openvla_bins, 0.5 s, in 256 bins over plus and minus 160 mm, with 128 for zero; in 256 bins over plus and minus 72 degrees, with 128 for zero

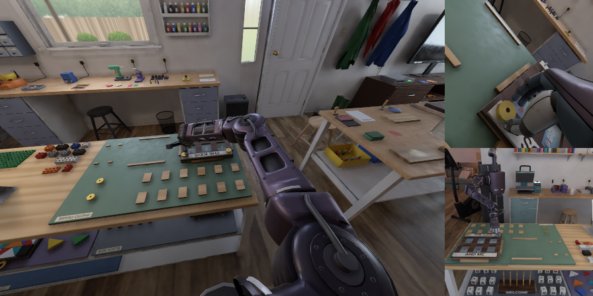R -183 22 744, 0 75 66, -39 -61 70, 28, tips 12 19 105, 20 59 106, 5 59 105, -8 34 55, -18 33 50. Base. Camera 564, 0 -76 -66

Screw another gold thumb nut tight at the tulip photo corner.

136 137 118 128 122 122 86 128 128 128 128 128 128 128 128 128 128 128 128 128 128 128 128 128 128
